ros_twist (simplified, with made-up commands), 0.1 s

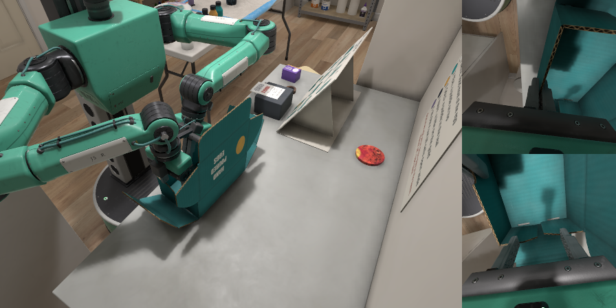R 564 -240 93, 2 1 -100, 100 0 2, 72. L 493 -122 62, 1 -35 -94, 100 1 1, 3. Base. Camera 965 -535 689, -42 56 -71, 81 59 -1

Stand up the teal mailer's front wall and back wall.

right_twist: {linear: {x: 0.000, y: 0.000, z: 0.000}, angular: {x: 0.00, y: 0.00, z: 0.00}}
right_gripper: {position: 0.072}
left_twist: {linear: {x: 0.000, y: 0.000, z: 0.000}, angular: {x: 0.00, y: 0.00, z: 0.00}}
left_gripper: {position: 0.000}
cmd_vel: {linear: {x: 0.000, y: 0.000}, angular: {z: 0.00}}
